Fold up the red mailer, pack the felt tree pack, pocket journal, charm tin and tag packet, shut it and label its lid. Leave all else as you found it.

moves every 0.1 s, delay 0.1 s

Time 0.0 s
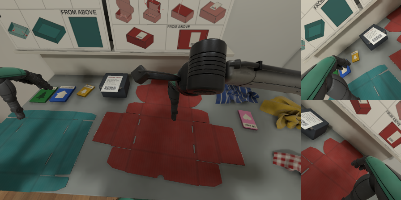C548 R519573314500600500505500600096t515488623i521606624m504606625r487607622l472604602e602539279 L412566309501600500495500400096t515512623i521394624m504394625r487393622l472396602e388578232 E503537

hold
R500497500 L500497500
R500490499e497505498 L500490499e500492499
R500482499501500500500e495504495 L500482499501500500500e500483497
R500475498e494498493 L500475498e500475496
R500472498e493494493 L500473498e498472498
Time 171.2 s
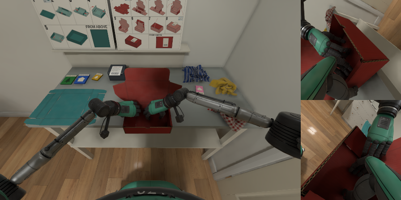C548 R507636339498599514400499496048t515518624i521580625m504581625r488582622l472584609e594570284 L473630341485583554401488490039t514473624i521417626m504423626r488424622l472421609e406592249 E500545

L499503501t502491498i500505500m500506499r500501500l500502500
L499503501t502490498i500505500m500506499r500502500l500502500
L499502501500499501500t502489497i500505499m500506498r500503500l500502500
L499502501501499501500t502488497i500505499m500507498l500502500
L499502500t502488497i500505499m500507499r500502500l500502500
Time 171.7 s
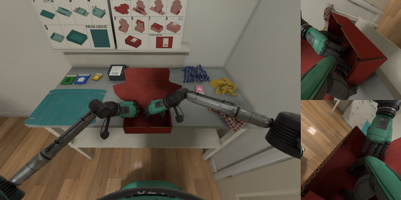C548 R507636339498599514400499496048t515518624i521580625m504581625r488582622l472584609e594570284 L472631341482582554402486489029t515469623i521422625m504427625r488426622l472424609e406592248 E500545

L499502500501500501500t502487496m500506499l500502500
L500502501501499501500t503486496i500505500m500506499r500502500l500502500
L500503501501499501500t503486496i500505500m500507499r500502500l500502500
Lt504485495i500505499m500508498l500502500
L499502501500500501500t504484495i500506499r500502500l500502500
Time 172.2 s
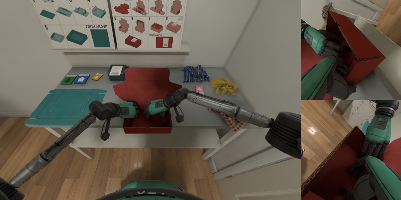C548 R507636339498599515400499496048t515518624i521580625m504581625r488582622l472584609e594570284 L471631341481580556402485488022t514465623i521426625m504429625r488429622l472427609e406593248 E500545

L498502501t504482494i500506499m500509497l500502500
L498501501t505481494i500507499m500510497
L498500501t505481493i500508499r500501500
L498500501t505480492i500509498m501512496r500501500l500501500
L498500501
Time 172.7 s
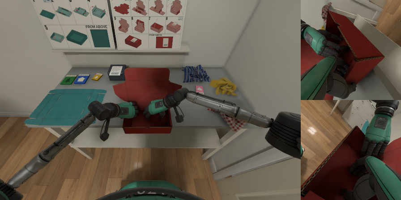C548 R507636339498599514400499496048t515518624i521580625m504581625r488582622l472584609e594570284 L470631340480580556402485488020t514463623i521427625m504429625r488431622l472429609e405592247 E500545

L497499501t505479492i499511498m501513496r500501500
L497499501t504478491i499511498m500514496
L497499501i499512497m500515495
L497498501t504478490i500514497m500516495r500501500l500501500
L497498501t505477490i500514497
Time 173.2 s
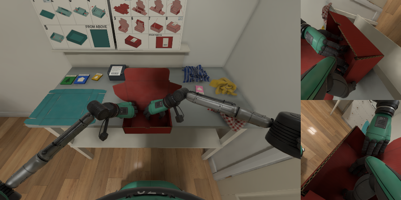C548 R507636339498599514400499496048t515518624i521580625m504581625r488582622l472584609e594570284 L469631340481581556402485488016t515460622i520428625m504430625r488432622l472430609e404592247 E500545

L497497502t504477489i500513497m501516494r500502500l500502500
Lt504477489i500513497m501515494l500502500
Lt503479490m501514495r500503500l500503500
Lt502478489i499510497m500515494
Lt502477488i499511497m500516494r500503500l501502500
Lt502475486i499512496r500506498l501502500
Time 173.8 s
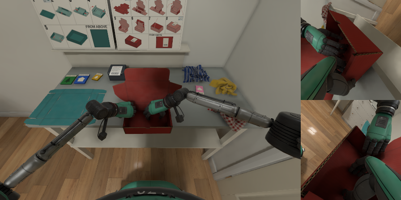C548 R507636339498599514400499496048t515518624i521580625m504581625r488582622l472584609e594570284 L469631340480581556402484488005t516455622i520435624m504436625r488436622l473435609e404591247 E500545

Lt503474486i500513496m501517493r500507498
Lt503473485l500501500
L501497501t503471483i500514495m501518492
hold
Lt503469482i499514495r501506498l500501500
L500498501
Lt503467480i499515494m499519491
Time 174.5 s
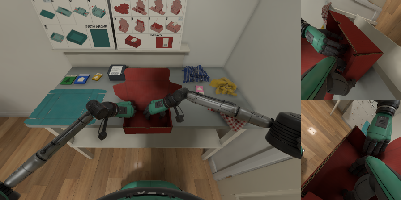C548 R507636339498599514400499496048t515517624i521580625m504581625r488582622l472584609e594570284 L469630341480580556402484488004t517455622i521436624m506436625r488436622l473436609e404591247 E500545

L500502501501501497500t502472485i500512496m499518492
L499508500502504493500t501477488i500510497m499516493r500505498
R503509499 L498513500502507490500t500479490i500508498
L497518499502508489500t500481491i500506499m501514494
L497521500501508489500t501482492i500504499r500503499
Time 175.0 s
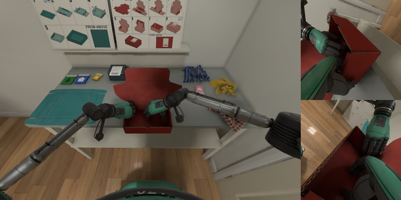C548 R507636340498599515400499497048t515518624i520580625m504581625r488582622l472584609e594570284 L469632341493580560400495495004t514456623i521437623m503438625r488437621l473436609e401590246 E500545

L496522500500508489500t504479490i500505498m501507498
L496519500500506492500t506480490
L497516499499503496500t507480491i500504499
L499517499t507481492r501503499l500502500
L499518499t507482492
